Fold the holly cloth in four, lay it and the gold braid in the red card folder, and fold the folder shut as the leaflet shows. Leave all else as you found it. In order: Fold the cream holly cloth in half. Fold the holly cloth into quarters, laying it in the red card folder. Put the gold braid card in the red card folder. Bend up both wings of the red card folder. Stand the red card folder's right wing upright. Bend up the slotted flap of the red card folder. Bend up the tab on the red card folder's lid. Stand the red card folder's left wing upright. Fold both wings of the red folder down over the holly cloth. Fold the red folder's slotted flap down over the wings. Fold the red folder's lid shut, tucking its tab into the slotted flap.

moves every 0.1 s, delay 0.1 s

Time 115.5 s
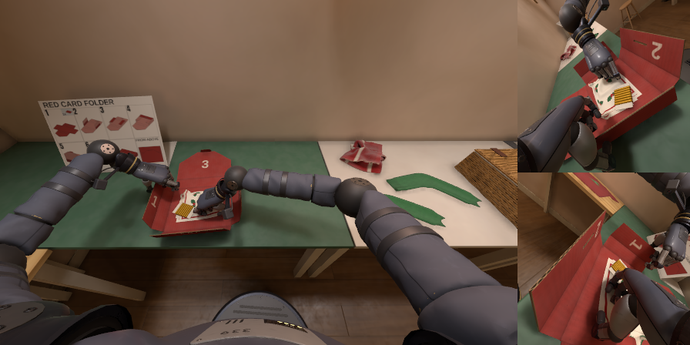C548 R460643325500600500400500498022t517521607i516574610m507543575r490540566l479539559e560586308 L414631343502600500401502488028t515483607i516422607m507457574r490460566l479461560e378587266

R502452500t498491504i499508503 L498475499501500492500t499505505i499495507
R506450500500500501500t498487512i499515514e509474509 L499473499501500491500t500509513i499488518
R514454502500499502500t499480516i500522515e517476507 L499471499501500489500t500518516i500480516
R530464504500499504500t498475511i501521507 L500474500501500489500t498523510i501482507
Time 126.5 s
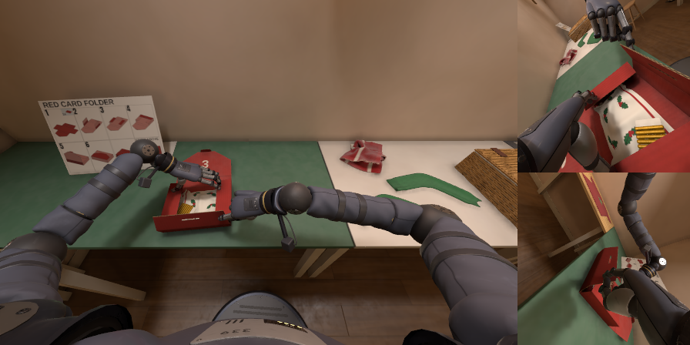C548 R487624319478589540403483484000t532578594i529610621m505541564r490537559l478538555e600591293 L443634345500600500401500489096t515536606i521370607m504370608r487369604l469375583e386594275

R498513521
R498514517 Lm500501500
R499514513
R499513509i499498501
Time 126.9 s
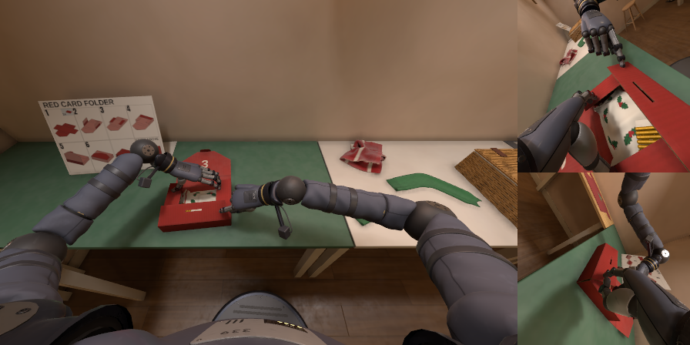C548 R486628327477589540403482484000t532578594i529612621m505541564r490537559l478538555e597590295 L443634345500600500401500489096t515536606i521370607m504370608r487369604l469375583e386594275

R500512506i499497501
R500509504i499496501
Ri499495502
Lt500500499
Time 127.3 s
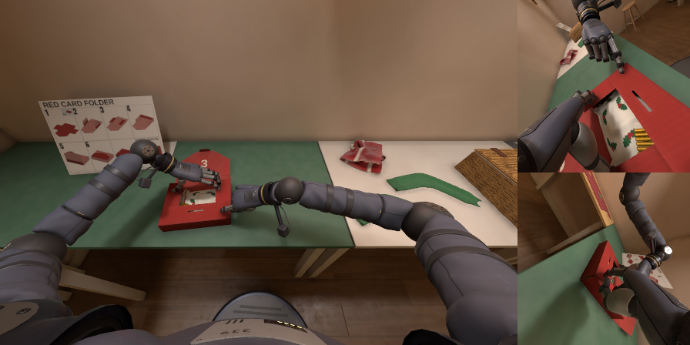C548 R486632329477589540403482484000t532578594i529613620m505541564r490537559l478538555e597591295 L443634345500600500401500489096t515536607i521370607m504370608r487369604l469375583e386594275

Lt500501499
Ri499494502
Ri499493502 L500496502m501500500
Ri499493503 L500489503
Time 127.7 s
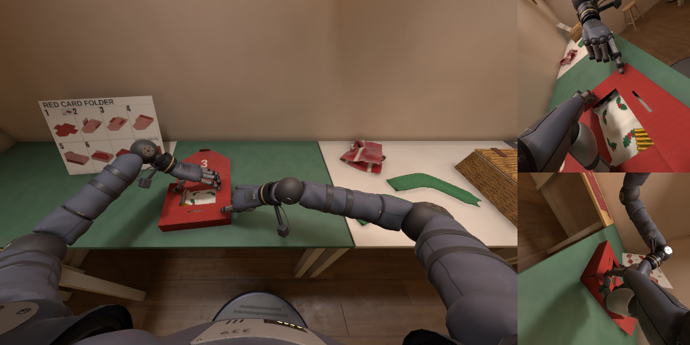C548 R486632329477589540403482484000t532578594i529612620m505541564r490537559l478538555e597591295 L443634345500600500401500489096t515536606i521370607m504370608r487369604l469375583e386594275

Ri499493503 L499480508500499500500
Ri499493503 L498472513500498500500
Ri500492502 L496468518499494500500m499500500
L495469522498488501500
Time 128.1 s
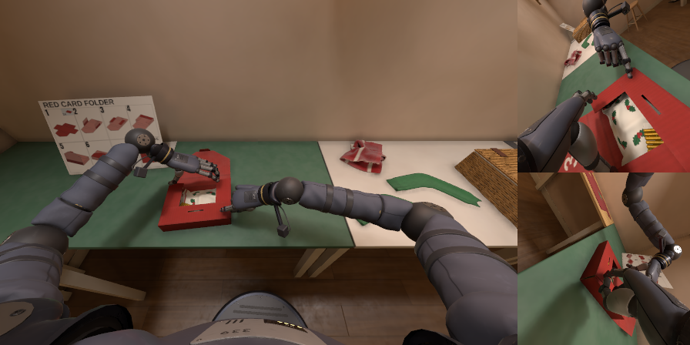C548 R486632329477589540403482484000t532578594i528611621m505541564r490537559l478538555e597591295 L443624349500600500401500486096t515537606i521370607m505370608r487369604l469375583e387592278

L494473524497484501500
Ri500493503 L494477523497482501500
Ri500492503 L494482521497482501500
L494485521497482500500
